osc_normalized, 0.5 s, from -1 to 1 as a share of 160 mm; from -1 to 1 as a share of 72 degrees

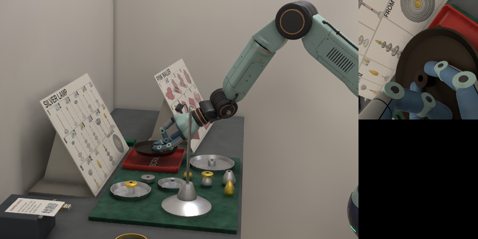R 658 -161 76, 82 10 -56, -55 -7 -83, 28, tips 0 28 102, 17 8 150, -17 7 149. Base. Camera 406 1402 601, 11 -96 -27, -99 -12 4

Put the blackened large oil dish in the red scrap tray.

[-0.009, 0.011, -0.193, -0.015, -0.005, 0.000, 0.82, 0.000, 0.000, 0.000, 0.000, 0.000, 0.000, 0.000, 0.000, 0.000, 0.000, 0.000, 0.000]
